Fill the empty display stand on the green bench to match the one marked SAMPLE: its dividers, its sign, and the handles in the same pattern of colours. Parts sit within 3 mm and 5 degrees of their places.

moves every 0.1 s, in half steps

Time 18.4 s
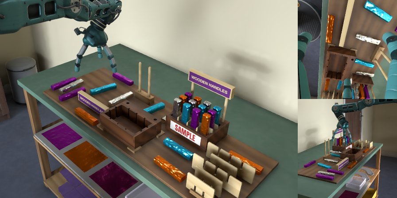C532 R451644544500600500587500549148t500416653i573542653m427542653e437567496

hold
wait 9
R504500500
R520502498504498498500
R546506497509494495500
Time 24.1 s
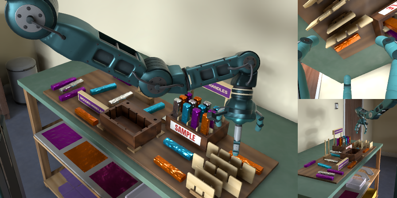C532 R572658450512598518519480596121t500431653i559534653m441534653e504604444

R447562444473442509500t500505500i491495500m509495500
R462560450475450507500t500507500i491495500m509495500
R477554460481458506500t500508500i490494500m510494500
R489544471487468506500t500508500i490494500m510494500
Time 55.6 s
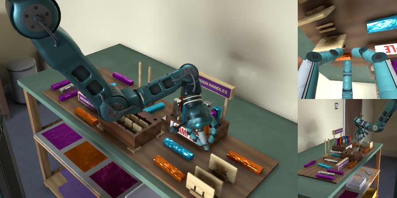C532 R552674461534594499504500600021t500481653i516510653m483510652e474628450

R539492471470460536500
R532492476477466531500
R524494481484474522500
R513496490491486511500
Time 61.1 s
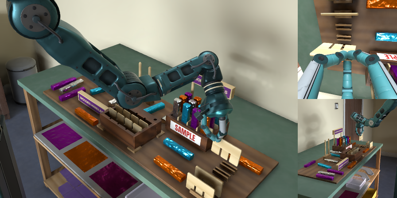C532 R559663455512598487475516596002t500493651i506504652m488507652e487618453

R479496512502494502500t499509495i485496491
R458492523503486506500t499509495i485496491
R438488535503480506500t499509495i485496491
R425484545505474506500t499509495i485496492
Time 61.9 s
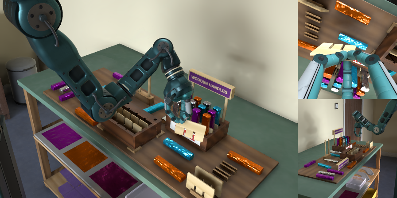C532 R527657474512599496437511577002t500493651i506504652m488507652e465631453

R396488560500452498500t499509495i485497492
R396490560500450498500t499509495i485497492
R394492560500448498500t499509495i485497492
R394492558500446496500t499509495i485497492
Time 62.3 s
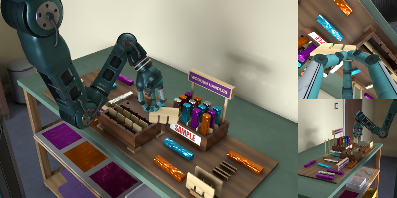C532 R504655487516599500413514548002t500493651i506504652m488507652e450636450

R394492558502444496500t499509495i485497492m519489488
R396494558504444496500t499509495i485497492
R396498558504442496500t499508495i485497492
R397504554506440495500t499508495i486498492
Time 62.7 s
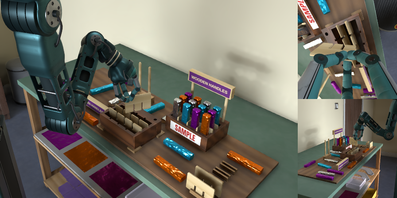C532 R485654498518598507402517513002t500493651i506504652m488507652e440638444

R413510546508442495500t499508495i486498492
R432516536508448495500t499508495i486498492
R456530523506464497500t499508496i486498493
R479540512504482500500t499508496i486498493
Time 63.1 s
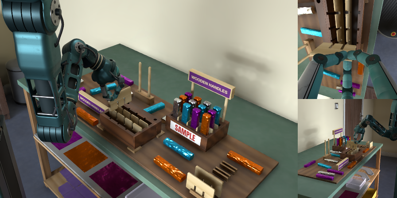C532 R469659506518597518405522477002t500492651i506504651m488507652e436639435

R492530505502492502500t499508496i486498493
R498512502t499508496i486498493
Rt498508496i486498493
Rt498508496i486499493
Rt498508496i486499493
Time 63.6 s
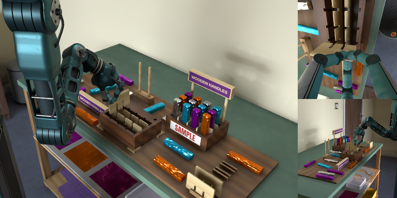C532 R468661506516597519406521475002t500492651i506504651m488507652e436639432

Rt498508496i486499494
Rt498508496i486499494
R502498500t498508495i486499493
Rt498508496i486499493
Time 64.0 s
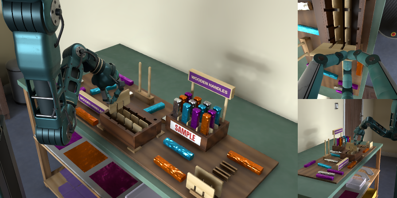C532 R469661506516597519406521475002t500493651i506504652m488507652e436639432

Rt498508496i486499493m519488487
Rt498508496i486499493
Rt498508496i486499493
R500502500502500498500t498508496i486500493
R498504498t498508496i486500493
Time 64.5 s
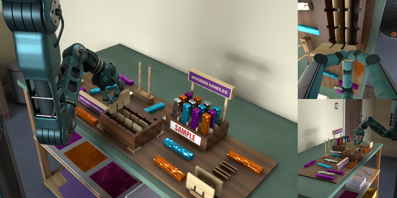C532 R469661506517597520406522475002t500492651i506504652m488507652e436639432

R498508498500500498500t498508495i486500493
R498510500t498508496i486500494
R500512500t498508496i486500493m519488487
R500512500t498508496i486500493m519488487
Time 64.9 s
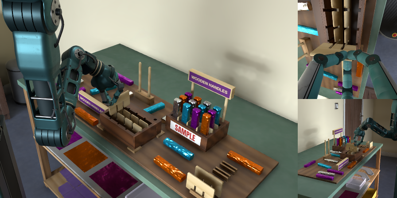C532 R468663506518596519406523475002t500493651i506504652m488507652e436639431

R500510500t498508496i486500493m519488487
R500510500t498508496i486500494m519488487
R500510500t498508496i486500494m519488487
R500510500t498508496i486500494m519488487
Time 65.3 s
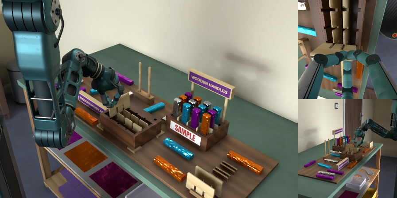C532 R468665506518596519406522475002t500493651i506504652m488507652e436639430

R498510498t498508496i486500493
R498508496t498508496i486500493
R498506496t498508496i486500494
R498508498t498508496i486500494
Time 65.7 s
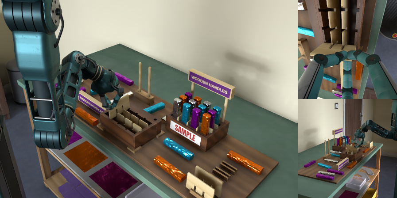C532 R468667506518596519406522475002t500493651i506504652m488507652e436639428

R500508500498500500500t498508496i486500494
R504508504496500504500t498508496i486500493
R507508507495500507500t498508496i486500493
R505508506493500507500t498508496i486500494
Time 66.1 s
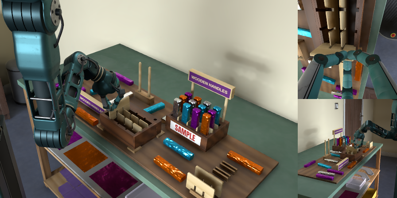C532 R469669506515597517405519474002t500493651i506504652m488507652e436639430

R502508504t498508496i486500494m520488487
R502508502t498508496i486500494
R500510500t498508496i486500494
R500510498t498508496i486500494
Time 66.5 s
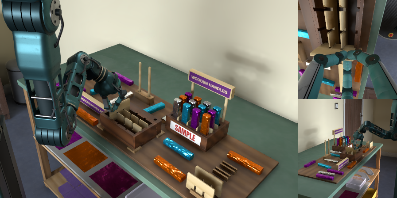C532 R469671507514598515405517474002t500493652i506504652m488507652e436639431

R500510500t498508496i486500494
R500510500t498508496i486500494
R500510500t498508496i486500494
R500510500t500510494i485491490m517490490
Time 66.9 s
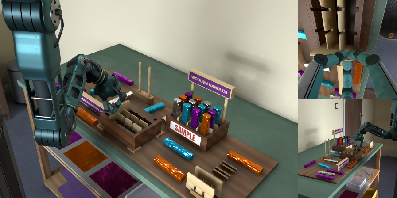C532 R469674507514598515405517474002t500493652i506504652m488507652e436639431

R500510500
R500510500
R500510500
R500510500
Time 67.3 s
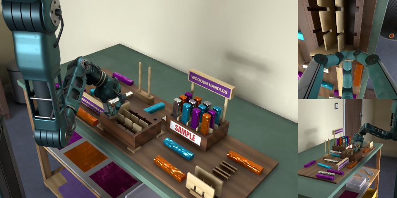C532 R469676507514598515405517474002t500493651i506503652m488507652e436639430

R500510500
R500510500
R500510500
R500508500
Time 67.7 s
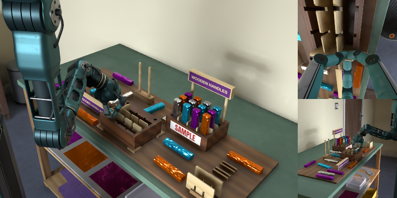C532 R469678507514598515405517474002t500493651i506503652m488507652e436639429

R500508500
R500510500
R500508498
R500504498
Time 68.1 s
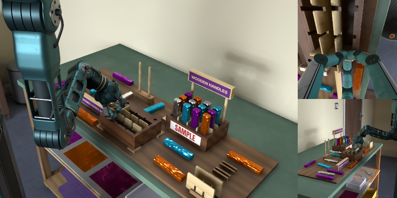C532 R469680507514598515405517474002t500493651i506503652m488507652e436639429

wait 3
Rt500507496i489494493m513492492
Rt500502499i496498498m505497498
R498502498t500499500i501500500m499500500
Rt500499500i501501500
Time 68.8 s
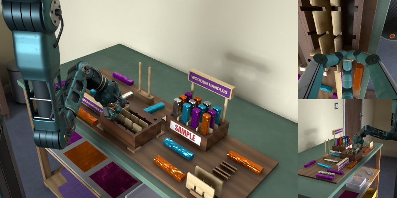C532 R469680506514598515405517474004t500492652i506504652m487508653e436639429

R498500496t500498500i502501500m499501500
R496498496i503502500m499501499
R496494496t500494500i508505501m496502499
R496490496t500492500i511506501m495503499
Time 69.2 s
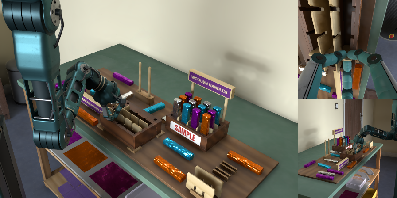C532 R468680506514598515405517474010t500488652i509505652m485509652e436639428

R498484498t500493501i508505501m497502500
R498480498i504502501m500500501
R500472500m502499500
R500466500t500499500m502499500
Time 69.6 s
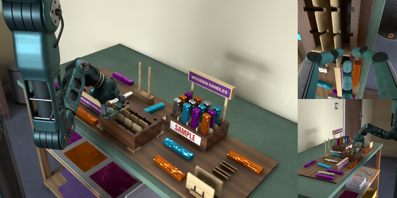C532 R468675505514598515405517474022t500482653i517510653m482510653e436639429

R500478500
R500494500
hold
hold
R518500484498512500500
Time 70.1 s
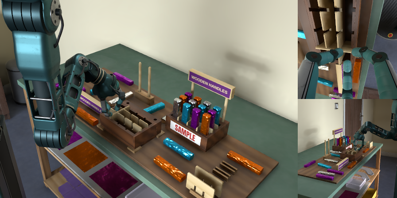C532 R468672505514598515405517474022t500481652i517510653m483510652e436639429

R538500466498526502500
R555500448498536502500
R567500436496544500500
R578502425496552500500
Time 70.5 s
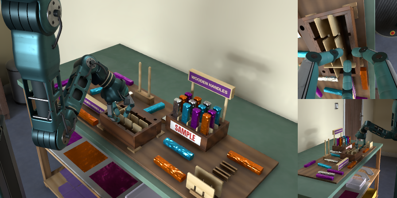C532 R479672495515598510401516498022t500481652i517510653m483510652e435639428

R585502418498556500500
R587502414498558500500
R587500412496558500500
R587500412496558500500
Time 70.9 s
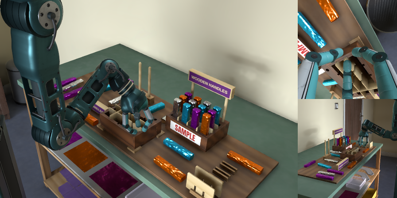C532 R497673476516599502409514539022t500481652i517510653m483510652e436639431

R589500412498558500500
R588500410498556498500
R586498410498556498500
R585498410500556498500
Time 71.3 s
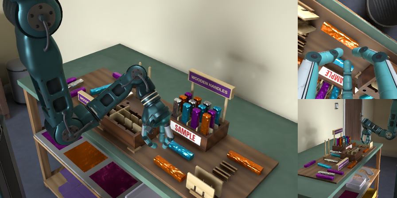C532 R516673456515599495433514573022t500481652i517510653m483510652e444639436

R583498410500554498500
R575498415498548498500
R566496426498542498500
R554496442498534498500
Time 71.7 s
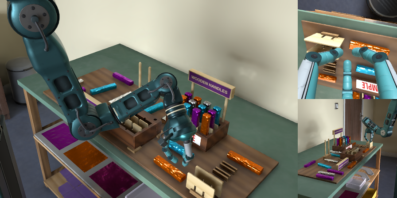C532 R530673440513599491460514591022t500481652i517510653m483510652e458636439

R539498455498524498500
R521498475498514498500
hold
R500498500500500498500
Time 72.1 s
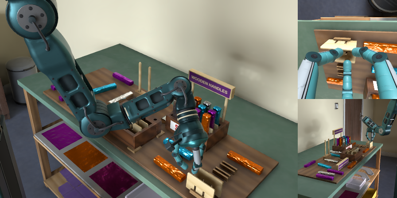C532 R537672432512599488475514596022t500481652i517510653m483510652e464634439

hold
hold
R500516504498500500500t500498500i501501499m498501500
R501532506
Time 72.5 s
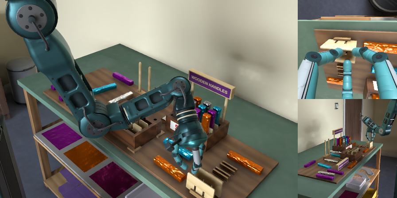C532 R537673432512598488475515596022t500481652i517510653m483510652e463634439

R498538504i501501500
R498538502
R498532500
R500524500
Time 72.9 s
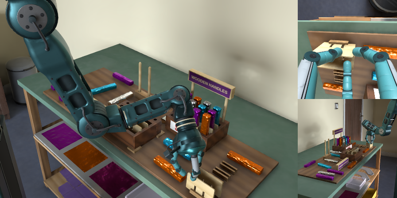C532 R537681433512598487475515596026t500479652i518511653m482511652e462635439

R500512500
R500504500
hold
hold
Rt500505500i495497500m504498500
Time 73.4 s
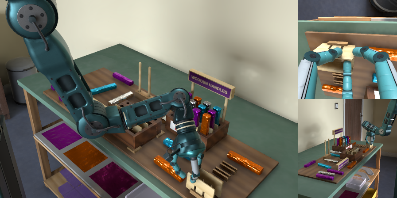C532 R537683433512598487475515596025t500479652i518511653m482511652e462635439

hold
Rt500505500i495497500m504498500
Rt500505500i495497500m504497500
Rt500505500i495497500m504497500
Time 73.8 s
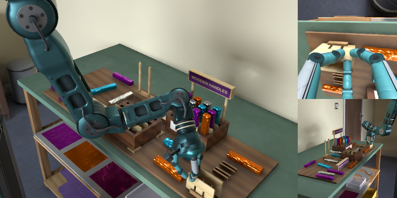C532 R537683433512598487475515596012t500486652i512507653m487508653e462635439

Rt500505500i495497500m504497500
Rt500505500i495497500m501500500
Rt500499500i494497499
Rt500502498i496497497m505497497
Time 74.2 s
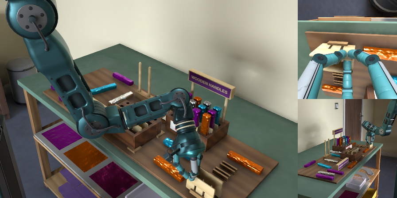C532 R537683433512598487475515596007t500489653i508504653m486508653e462635439

Rt500507496i491495493m512493494
Rt500512494i486492490m517490490
Rt500512494i484491489m519489489
hold
hold
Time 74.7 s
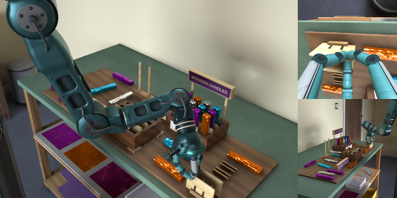C532 R537683433512598487475515596002t500493651i506503651m488507653e462635439

R500496500
R500486500
R500478500
R500472500
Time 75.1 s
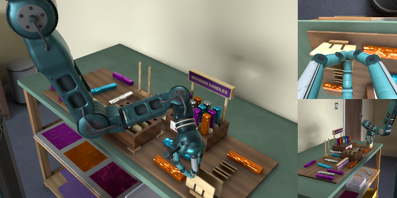C532 R537680433512598488475515596002t500493651i506503651m488507653e462635439

R500464500
R500456500
R500452500
R500452500
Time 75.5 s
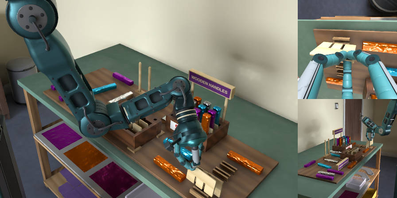C532 R537671433512598487475515596002t500493651i506503651m488507653e464634439

R500456500
R500462500
R500472500
hold
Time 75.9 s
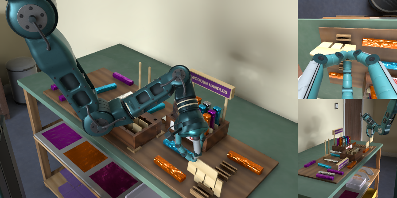C532 R537663433512598488475515596002t500493651i506503651m488507653e466633440

hold
hold
hold
R486496518500490500500
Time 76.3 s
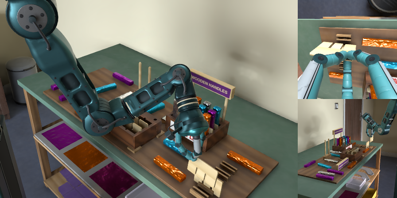C532 R536663433512598488474515595002t500493651i506503651m488507653e466633440

R468494538500478502500
R452492554502468502500i485492490m518490489
R443490565504460500500
R432488576504452500500
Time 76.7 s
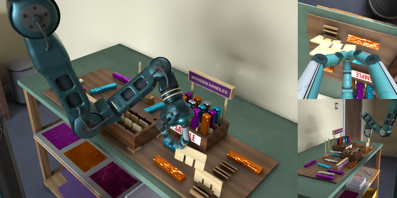C532 R528661444514599492454514588002t500493651i506503651m488507653e457636440

R425488583502448500500
R421488585502446500500
R421488587504444500500
R419488588504442498500i485493491m519490489
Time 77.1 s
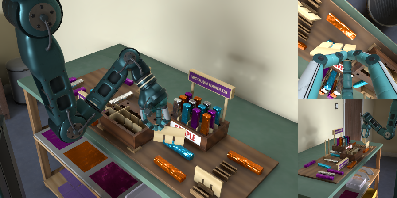C532 R509658465518598500420514559002t500493651i506503651m488507653e444639438

R419488586504440496500i485493491m519490489
R419488586504440496500i485493491m519490489
R419488586504440498500i485493490m519490489
R417492584504438498500i485493490m519490489
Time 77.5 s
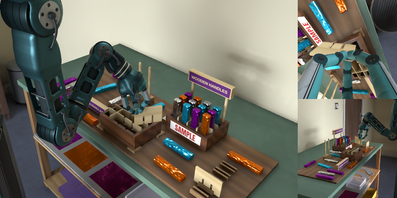C532 R491655484519598510403517518002t500493651i506503651m488507653e438639434

R420496579506438495500i485493490m519490489
R431502568506440495500
R445512552506446495500
R467528532504464498500
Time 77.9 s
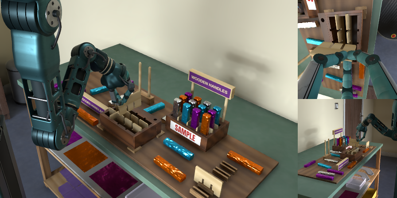C532 R478657497517597520405521478002t500493651i506503651m488507653e435639429

R485540514502482500500
R496528504
R498510502502498500500
hold
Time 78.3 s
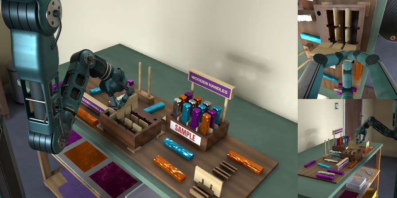C532 R476661498516596521406522474002t500493651i506503651m488507653e434639425

R500500500
hold
R500502498502500502500
R500506498
R500508500
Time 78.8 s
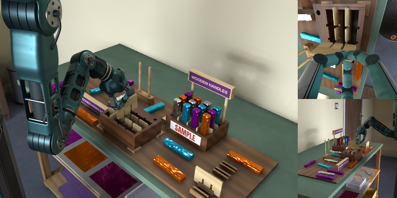C532 R476662498515596522406521474002t500493651i506503651m488507653e434639424

R500510500
R500510500
R500510500500502500500
R500510500
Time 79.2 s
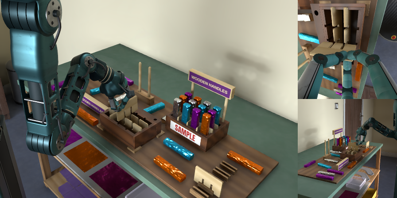C532 R476664498515596522406521474002t500493651i506503651m488507653e433639423

R500510500
R500510500
R500510500
R498510498
